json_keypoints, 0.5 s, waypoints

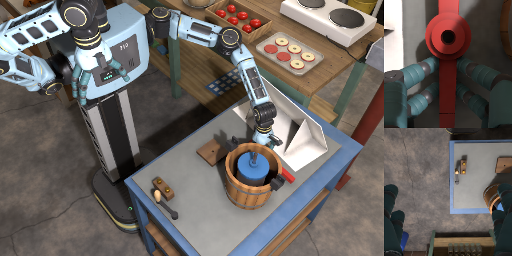R 373 -174 592, 0 0 -100, 0 100 0, 112, tips 19 -66 131, 19 66 131, -19 66 131, -19 -66 131. L 593 337 47, 16 -1 -99, -5 -100 0, 13, tips 18 14 130, 19 -15 130, -19 -15 130, -19 14 130. Base. Camera 1019 -422 1199, -48 42 -77, 66 75 0
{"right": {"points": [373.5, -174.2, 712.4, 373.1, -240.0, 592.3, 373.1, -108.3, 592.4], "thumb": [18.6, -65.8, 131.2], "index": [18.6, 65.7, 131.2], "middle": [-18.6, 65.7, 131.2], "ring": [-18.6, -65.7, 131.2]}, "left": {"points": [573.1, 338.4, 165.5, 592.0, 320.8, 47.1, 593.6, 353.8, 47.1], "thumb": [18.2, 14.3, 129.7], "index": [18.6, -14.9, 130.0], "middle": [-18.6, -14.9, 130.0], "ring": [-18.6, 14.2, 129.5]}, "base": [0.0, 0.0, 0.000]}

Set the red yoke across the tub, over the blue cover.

{"right": {"points": [371.7, -174.9, 712.7, 371.7, -240.5, 592.5, 371.7, -108.8, 592.8]}, "left": {"points": [574.4, 324.6, 359.4, 594.8, 313.3, 241.3, 595.4, 333.3, 241.2], "thumb": [18.3, -7.3, 118.6], "index": [18.6, 19.1, 108.3], "middle": [-18.6, 18.2, 110.0], "ring": [-18.6, -18.1, 109.0]}, "base": [-0.2, 0.0, 0.000]}
